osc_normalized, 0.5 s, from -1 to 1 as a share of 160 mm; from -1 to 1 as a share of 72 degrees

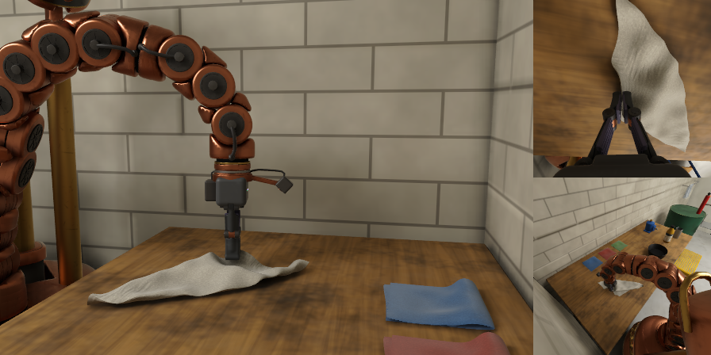R 354 384 36, 3 -3 -100, 84 -54 5, 2. Camera 1121 -24 297, -84 52 -15, 53 85 0

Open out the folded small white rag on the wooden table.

[0.337, -0.034, 0.242, 0.008, 0.012, 0.240, 0.97]
